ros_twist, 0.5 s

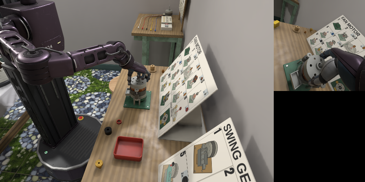R 539 60 114, 0 0 -100, 65 76 0, 70, tips 12 0 105, 20 83 106, 5 82 106, -8 36 47, -18 35 43. Base. Camera 825 -517 578, -35 69 -63, 89 45 0

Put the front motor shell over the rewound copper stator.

twist: {linear: {x: 0.001, y: 0.001, z: -0.006}, angular: {x: 0.00, y: 0.00, z: 0.00}}
gripper: {position: 0.055}
thumb: {thumb_x: 0.000, thumb_y: 0.000, thumb_z: 0.000}
index: {index_x: 0.000, index_y: 0.000, index_z: 0.000}
middle: {middle_x: 0.000, middle_y: 0.000, middle_z: 0.000}
ring: {ring_x: 0.000, ring_y: 0.000, ring_z: 0.000}
little: {little_x: 0.000, little_y: 0.000, little_z: 0.000}
cmd_vel: {linear: {x: 0.000, y: 0.000}, angular: {z: 0.000}}
